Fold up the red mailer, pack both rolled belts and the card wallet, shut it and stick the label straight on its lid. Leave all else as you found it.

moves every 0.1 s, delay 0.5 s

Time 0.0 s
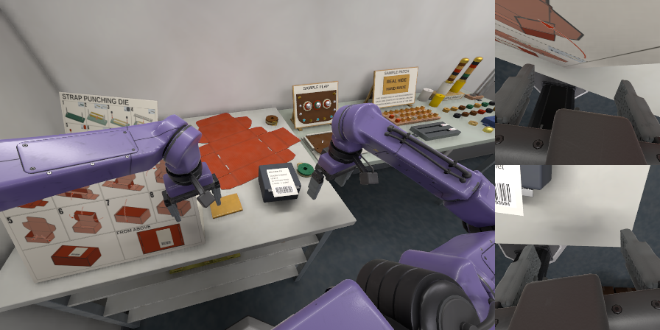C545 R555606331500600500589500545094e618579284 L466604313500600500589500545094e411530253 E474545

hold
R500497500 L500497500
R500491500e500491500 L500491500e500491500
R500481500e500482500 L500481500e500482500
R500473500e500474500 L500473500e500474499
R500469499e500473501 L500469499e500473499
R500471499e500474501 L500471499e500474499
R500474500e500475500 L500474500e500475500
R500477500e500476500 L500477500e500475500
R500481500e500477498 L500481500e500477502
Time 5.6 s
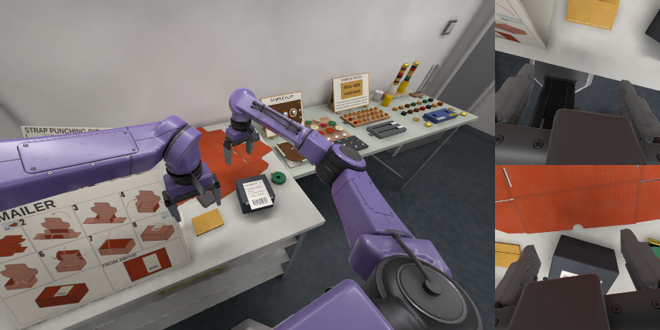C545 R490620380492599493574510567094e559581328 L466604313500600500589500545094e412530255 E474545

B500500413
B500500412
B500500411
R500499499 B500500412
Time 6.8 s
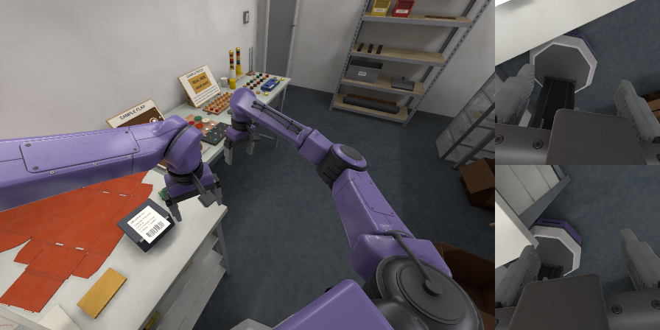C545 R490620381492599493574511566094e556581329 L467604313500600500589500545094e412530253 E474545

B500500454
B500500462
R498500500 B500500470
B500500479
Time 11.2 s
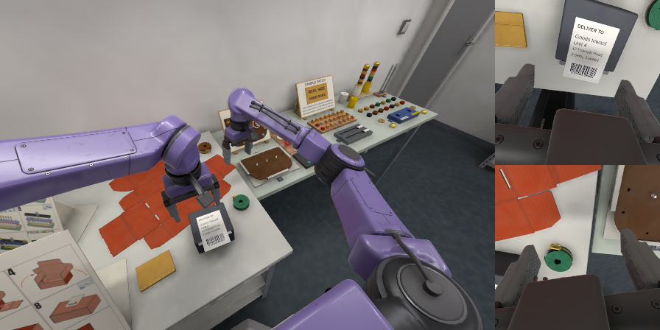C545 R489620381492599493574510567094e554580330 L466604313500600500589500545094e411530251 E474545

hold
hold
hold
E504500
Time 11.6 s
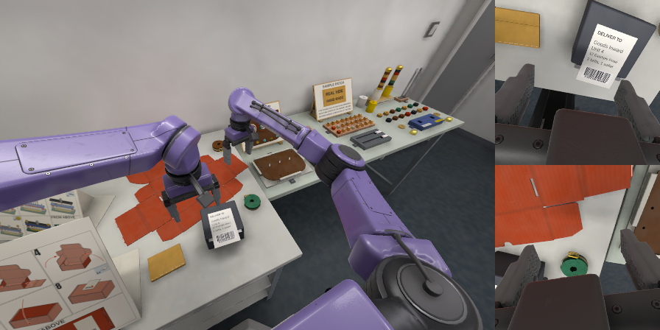C545 R489620381492599493574510567094e555580330 L466604313500600500589500545094e411530253 E474545

E524498
E554495
E581492
E591492
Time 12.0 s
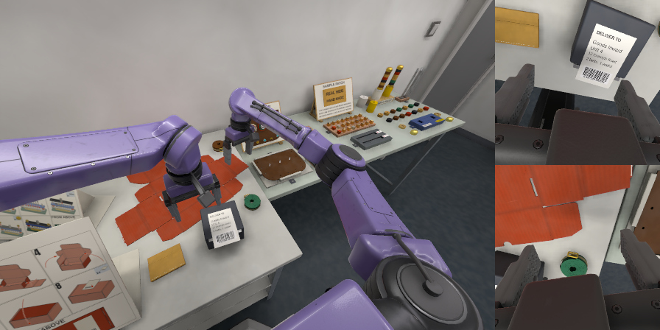C545 R489620381492599493574511567094e555580329 L466604313500600500589500545094e411530253 E474545

E576493
hold
hold
hold
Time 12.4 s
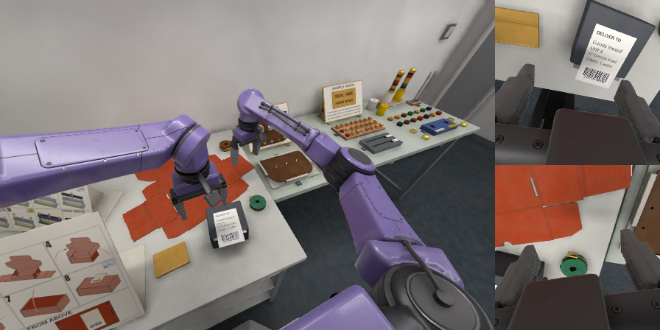C544 R507620380491599494581511558094e567581322 L477604316500600500594500534094e415530263 E480544

hold
hold
hold
hold
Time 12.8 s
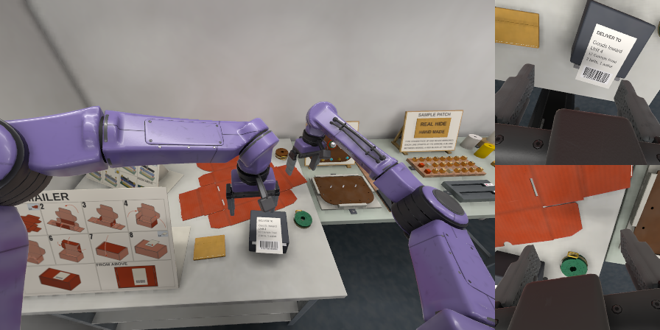C542 R552621371490599497594511532094e592581297 L504605318500600500600500505094e430531285 E497542

B503500499
B511500495
B519500490
B519500489
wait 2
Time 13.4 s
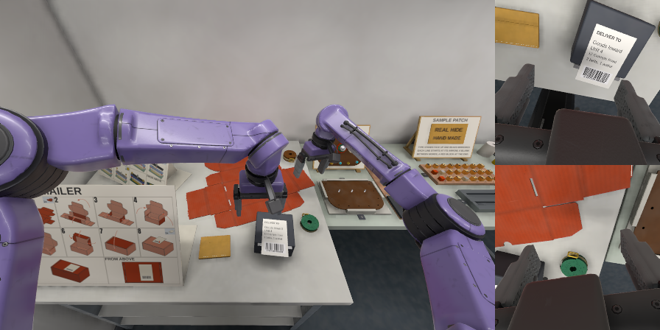C542 R554621370490599497595511530094e593581296 L506605318500600500600500504094e430531286 E498542

hold
hold
hold
hold
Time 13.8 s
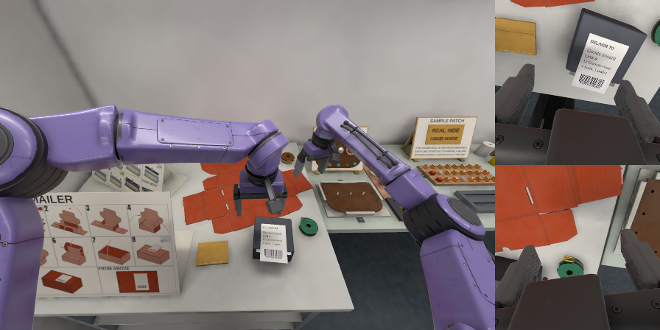C543 R554621369490599497595511530094e593581295 L506605318500600500600500504094e430531285 E498542

hold
hold
hold
hold
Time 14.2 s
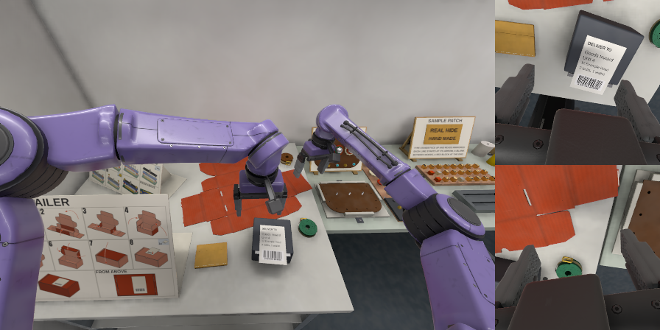C542 R554620370490599497595510530094e594582297 L506605318500600500600500504094e431531287 E498542

hold
hold
hold
L500500503502499500500
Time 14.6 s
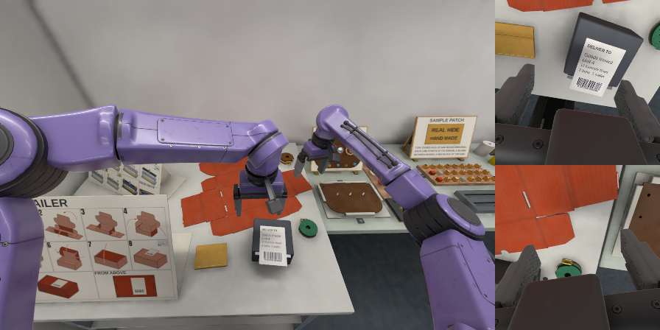C542 R554621370490599497595511530094e593581296 L506605318500600500600500504094e430531286 E498542

L500501509504498499500
L501503519508496497500
L502503529512493496500
L503503539516491494500e500499499
